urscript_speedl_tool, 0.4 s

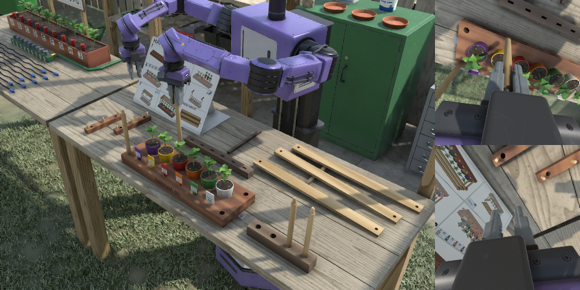R -342 824 1645, 0 100 0, -90 0 -43, 22. L -144 762 1326, 1 100 -1, 85 -2 -53, 15. Base. Camera 1008, 0 58 81, 100 1 0

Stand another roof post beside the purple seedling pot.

speedl(in_tool([0.000, 0.000, 0.000, 0.00, 0.00, 0.00]), a=5) # right
rq_move(196) # right
speedl(in_tool([-0.010, -0.209, 0.036, 0.01, 0.00, 0.07]), a=5) # left
rq_move(233) # left
set_base([0.000, 0.000, 0.000])
